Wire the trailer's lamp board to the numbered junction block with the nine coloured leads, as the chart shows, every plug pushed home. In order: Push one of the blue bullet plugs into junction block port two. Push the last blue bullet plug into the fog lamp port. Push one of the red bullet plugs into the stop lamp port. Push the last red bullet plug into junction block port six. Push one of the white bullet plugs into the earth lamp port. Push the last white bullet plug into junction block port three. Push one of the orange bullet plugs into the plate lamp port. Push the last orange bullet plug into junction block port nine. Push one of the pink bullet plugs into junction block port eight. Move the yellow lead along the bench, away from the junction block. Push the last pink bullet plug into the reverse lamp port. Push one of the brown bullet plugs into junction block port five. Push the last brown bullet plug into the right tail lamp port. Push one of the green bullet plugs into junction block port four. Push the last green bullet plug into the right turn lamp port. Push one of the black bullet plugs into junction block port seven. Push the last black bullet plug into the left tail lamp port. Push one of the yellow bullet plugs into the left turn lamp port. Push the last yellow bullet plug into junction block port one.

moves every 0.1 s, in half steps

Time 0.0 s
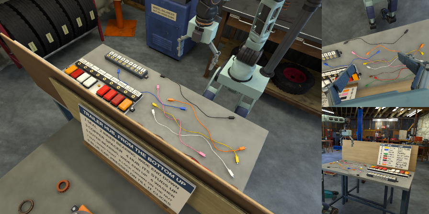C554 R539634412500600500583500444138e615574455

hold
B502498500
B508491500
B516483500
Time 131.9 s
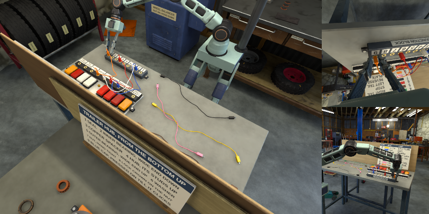C554 R420692505475572436593500464022e524623548

R502458504
R506432506
R508414513
R514406522
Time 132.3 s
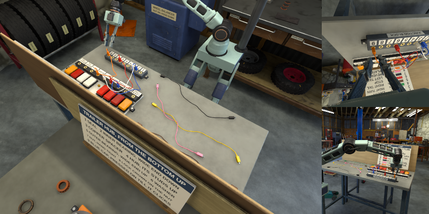C554 R421678506475572436593500464022e526618548

R521410529
R525428534499500502500
R527454535
R517480521
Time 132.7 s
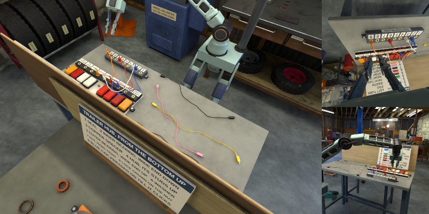C554 R427662514474572436593501464022e532611550

R506494506
hold
hold
B501500500
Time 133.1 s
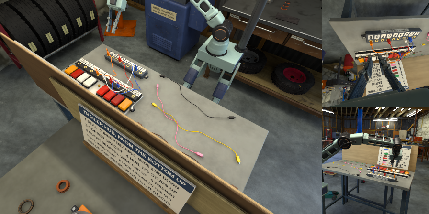C554 R427661514475572435593500464022e533611550

B509500500
R500500500 B524500500
B539499500
B548499500
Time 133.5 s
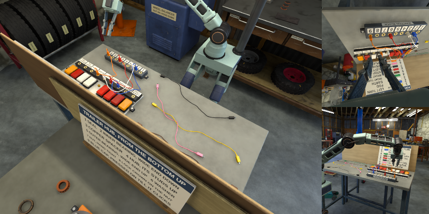C554 R421661505475572435593500464022e527611543

B551499500
B546500500
B534500500
B518500500
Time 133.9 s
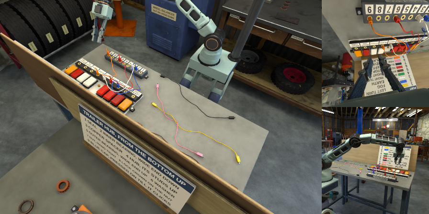C554 R410662489475572436593500464022e516611526

hold
hold
hold
hold
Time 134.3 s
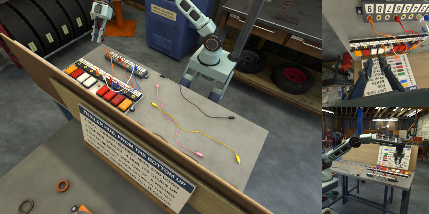C554 R410661490475572435593500464022e515611526

hold
R503500499500500500506
R517500490508498498500
R533498476517498497500
R549496463525496495500
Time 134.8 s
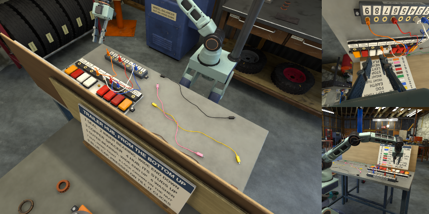C554 R414661487476576440594501465028e518606523

R561498459531494494500
R570500453535494495500
R572504450536494493500
R575506447537494491500
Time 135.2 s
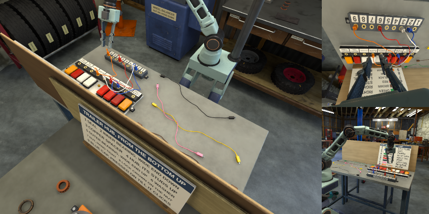C554 R429662477482590460595506470028e529593511

R574508448537494491500
R572510450537492491500
R572512450537492491500
R572514447537494491500
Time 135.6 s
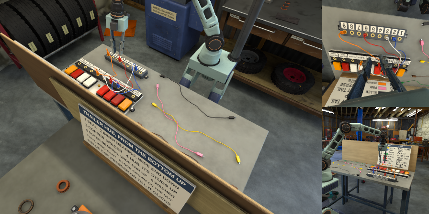C554 R445664466489598486597508477028e537586498

R572514447536494493500
R575516447536494493500
R575516447539494492500
R571516449537494491500
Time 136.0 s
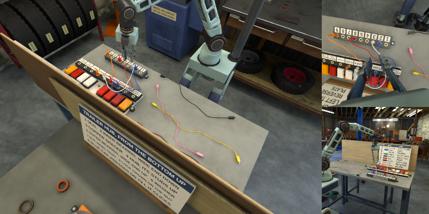C554 R461667454493599514598509483028e542584487

R573522446537494491500
R574522448536494493500
R574526448536494493500
R570530451536494493500e479532438
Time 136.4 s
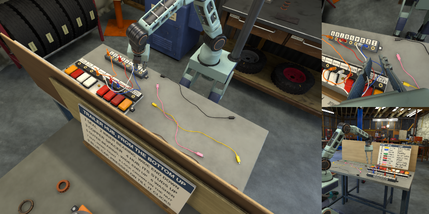C554 R477672443497591541599508490028e541587474

R569534452537494491500
R567544454537494491500
R562552455534494492500
R551558464533494494500
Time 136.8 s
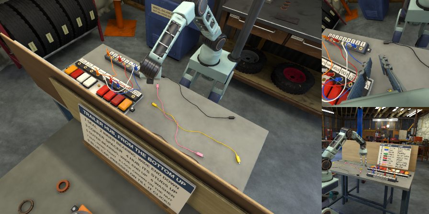C554 R492681433499577564600504497028e536598458

R543562471532494492500
R532554478526496494500
R520538485517498497500
R510520492508498498500
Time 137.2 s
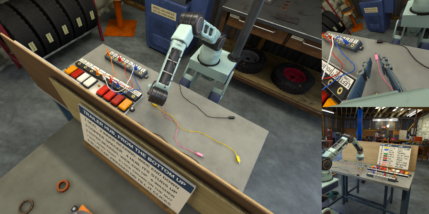C554 R499693427499562578600500500028e534610444

hold
hold
R500510510498502499500
R501520520
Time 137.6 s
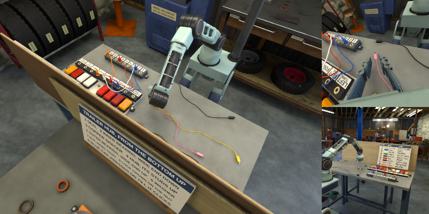C554 R500694428500561579600500501028e533611443

R498520525500504500500
R499520523
R500518522497502501500
R500516517
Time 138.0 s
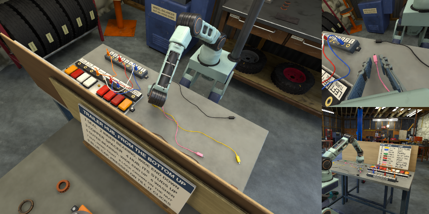C554 R500699433501562579600500498028e532610445

R499510512498502499500
R499508509
R498504506
hold
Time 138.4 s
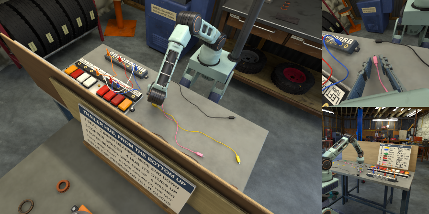C554 R499701435502562578600500498028e531610446

hold
R500500500500500500472
hold
hold
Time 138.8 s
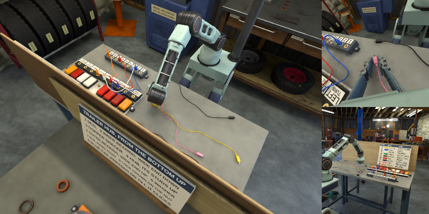C554 R499701435502562578600500498013e531610446

hold
hold
hold
hold
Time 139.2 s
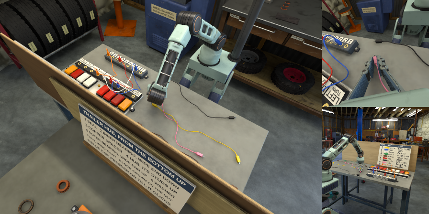C554 R499701435502562578600500498011e531610446

hold
R498480503499502502500
R493456507492504504500
R489434512483506508500
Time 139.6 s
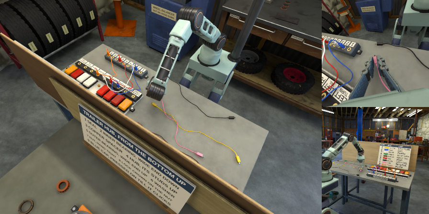C554 R498694436502566575600502496011e533606449

R485422514479510510500
R482412517475514512500
R479406520471516514500
R475406526470514516500
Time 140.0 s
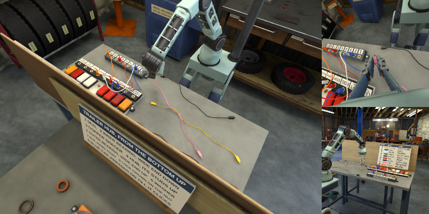C554 R494675440501580560598510484011e541592463

R470414530471514514500
R461422539471514514500
R451430547471514514500
R444444554471514514500
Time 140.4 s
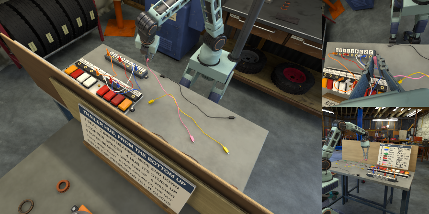C554 R485658450497592540594515471011e551582478

R439454558473514515500
R435462564473514515500
R432470565471514514500
R432480565471514514500
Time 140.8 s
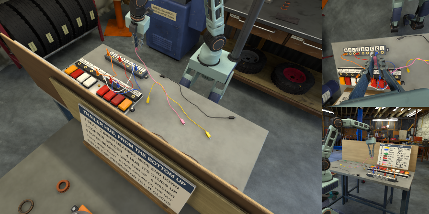C554 R470650464491598519589517457011e555578487

R431486567472514517500
R431496567472514517500
R432504568470514516500
R434518566470514516500
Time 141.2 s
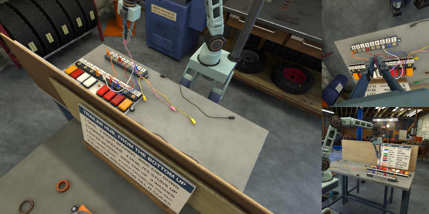C554 R455650478480598498581515444011e555578494

R436528563472514517500
R438540560473514515500e479506534
R442550557471514514500
R446560551470514516500
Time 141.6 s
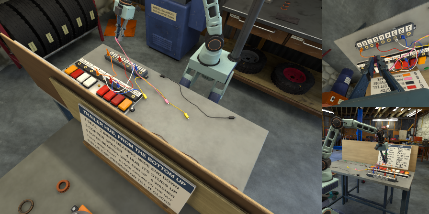C554 R441659492468593480573510433011e551579501

R448568545470514516500
R455578535470514516500
R463584523471512514500
R473582511477512513500
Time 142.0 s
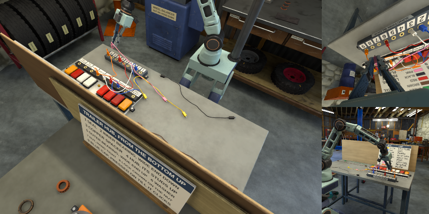C554 R432676499456582464565502424011e543584510

R483572500482510509500
R491556496
R493542496497500501500
R496524495
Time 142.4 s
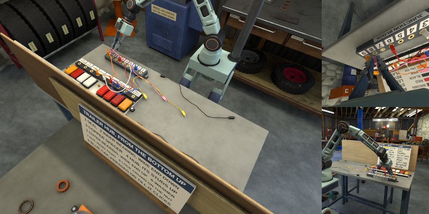C554 R429688499452578461563499422011e538588515

hold
hold
hold
hold
R499502497
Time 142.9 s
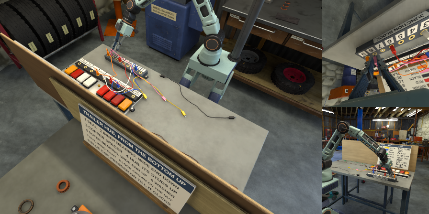C554 R429688499452578461563499422011e537588516

R498504496
R498506496
R499508497
R501512498
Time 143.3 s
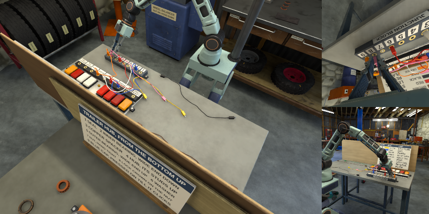C554 R429690498452578461563499422011e536588516

R500512500
R502512501
R502516501501498498500
R502520501502498497500
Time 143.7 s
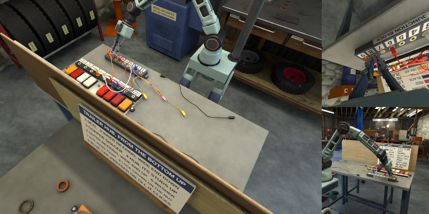C554 R429690498451578460563500423011e536589517

R504526501503500495500
R504528501
R506530499503500492500
R506534499
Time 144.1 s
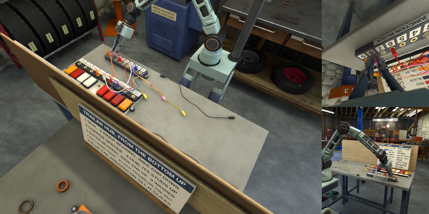C554 R429691498451578461563500422011e536589517

R507538500502498489500
R507542500
R508546498503500488500
R511544498
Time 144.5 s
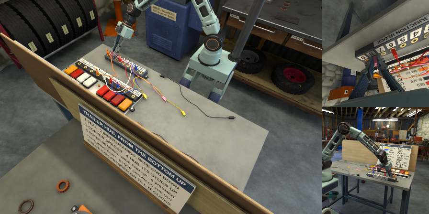C554 R429692498452578461563500422011e535590517

R511550498505500489500
R511554498505498486500
R496504499500500500500
hold
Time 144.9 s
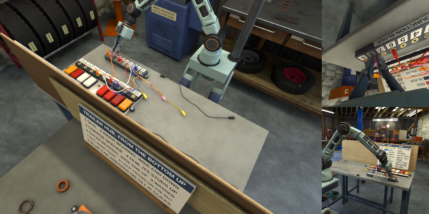C554 R429692498451578461563500422011e536589517

R496504499501500498500
hold
hold
hold
R497500501
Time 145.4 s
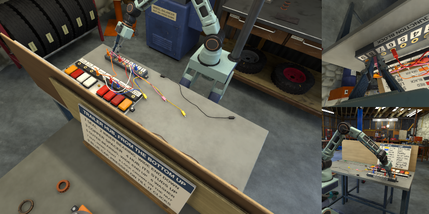C554 R429692498452578461563499422011e535589517

R497496501
hold
hold
R500500500500500500500
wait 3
R500500500500500500510
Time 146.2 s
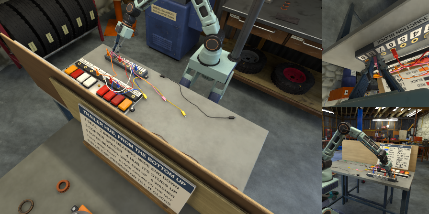C554 R429692498452579461563499422011e535589516

hold
hold
hold
hold
hold
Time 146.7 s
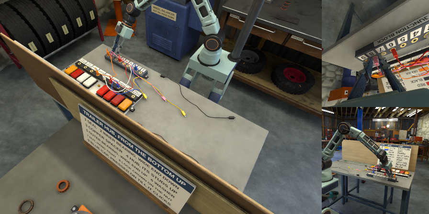C554 R429692498452579461563499422022e535589516

R504478505499500502506
R510452509499502502500
R517430514499506494500
R522420515497510486500
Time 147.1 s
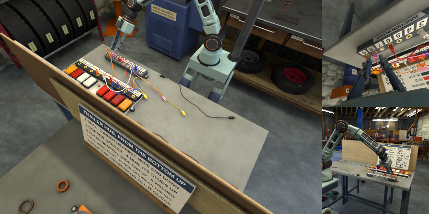C554 R431683500452579461561498421028e540586514

R528412509496516481500
R534410496494522477500
R537418470494524474500
R539430446495524472500
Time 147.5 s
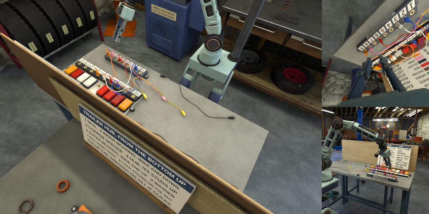C554 R438664499460585464547486413028e549581507

R538446426495524472500
R537460416493524471500
R537472409493522471500
R535478405494522474500
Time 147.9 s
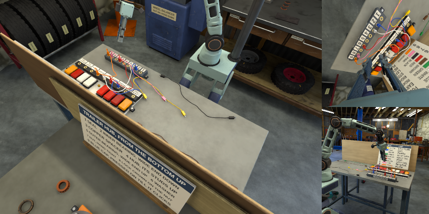C554 R447654481473590467527474407028e553579500

R535484405494524474500
R536486408492524473500
R538490408492524473500
R542494410494524474500
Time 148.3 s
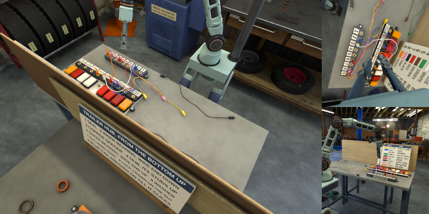C554 R455651461485593466503466406028e552579495

R548498412494524474500
R553502415492524473500
R559508419492524473500
R564514427492522473500
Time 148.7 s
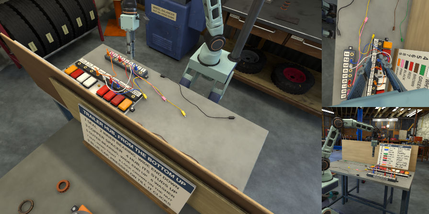C554 R467651442498593463479464409028e552579491

R568518432492522473500
R571522437494524474500
R575526442494524474500
R579530447494522474500
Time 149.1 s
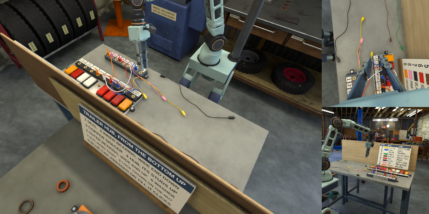C554 R483656427509590458455466417028e556578489

R579534454494522474500
R581538456492524473500
R582540457493524471500
R580542457495524472500
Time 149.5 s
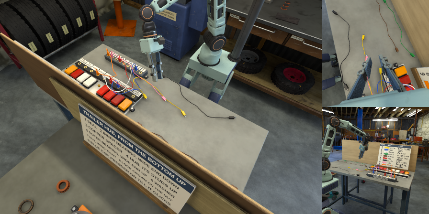C554 R501665417519585451435474429028e561577489

R577544458494522474500
R576548455494522474500
R569552455494524474500
R566560455494524474500
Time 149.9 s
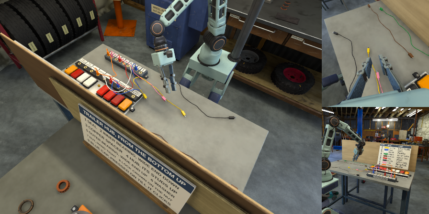C554 R517675407526578443419486443028e562576488

R554562459494520477500e471510490
R543560461493518478500
R531550468495516482500
R525536478498510489500
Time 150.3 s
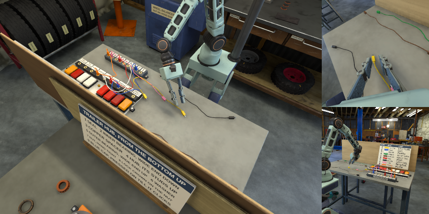C554 R528688399530570436410498456028e555579485

R512518489
hold
R500500500500500500500
hold
R500502500
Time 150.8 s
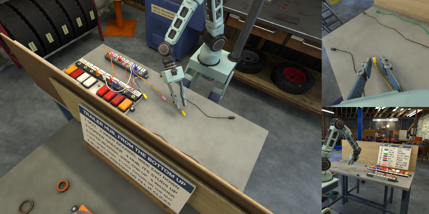C554 R529691397530570435409499457028e554580484

R505512496
R509524494
R510530492
R510528492498500499500
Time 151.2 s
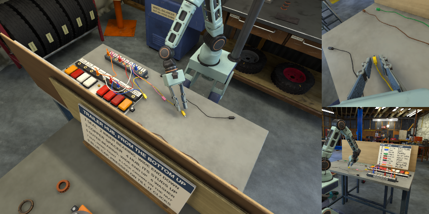C554 R531696396530569435410500457028e551581482

R509524494
R505520496500500500500
R507516497
R505512496
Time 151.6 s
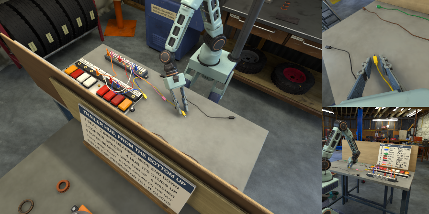C554 R532700395531569435410500457028e547583481

hold
hold
hold
R500500500500498500472
hold
